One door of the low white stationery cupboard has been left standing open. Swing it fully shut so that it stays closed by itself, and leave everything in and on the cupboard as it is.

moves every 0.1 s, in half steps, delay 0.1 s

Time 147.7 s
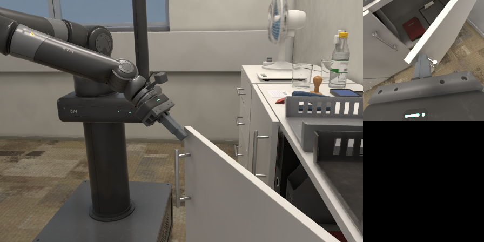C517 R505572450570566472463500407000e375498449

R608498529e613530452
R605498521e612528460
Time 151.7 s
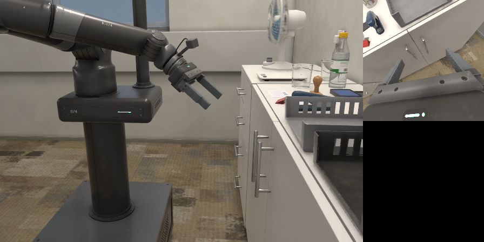C517 R521553465572563472464500407110e389489445

done
